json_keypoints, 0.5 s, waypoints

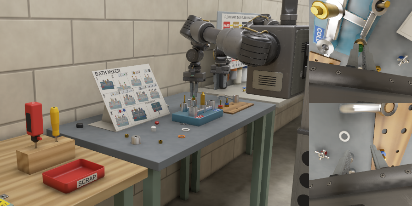R 580 -392 940, 0 0 -100, -97 -25 0, 46. L 545 -67 935, 0 0 -100, 97 25 0, 11. Base. Camera -497 1469 1304, 64 -74 -22, -76 -65 1
{"right": {"points": [579.6, -391.3, 1059.7, 611.6, -383.2, 939.7, 547.5, -400.0, 939.8]}, "left": {"points": [545.8, -67.3, 1054.8, 560.4, -62.9, 934.8, 530.6, -70.6, 934.8]}, "base": [0.0, 0.0, 0.000]}

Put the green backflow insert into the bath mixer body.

{"right": {"points": [580.0, -391.1, 1059.4, 612.0, -383.4, 939.4, 547.8, -399.5, 939.4]}, "left": {"points": [545.9, -67.4, 1052.0, 558.4, -63.6, 932.0, 533.1, -70.0, 932.1]}}
